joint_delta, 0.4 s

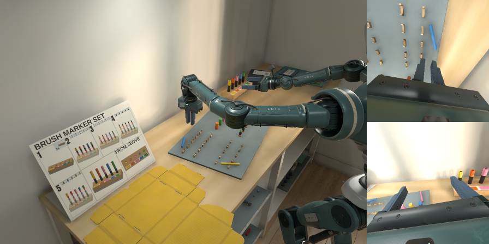R joints 92 -8 -120 53 -31 -15 -35, 662 208 187, 67 72 -18, 74 -68 0, 110. L joints 74 67 -65 55 81 -94 -67, 474 594 113, 2 -3 -100, 80 60 0, 16. Torso joints 354. Base. Camera -577 921 795, 82 -23 -53, -27 -96 0

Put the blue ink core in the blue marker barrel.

R500500500500501500500500 L407589540524622600577500 B500500500
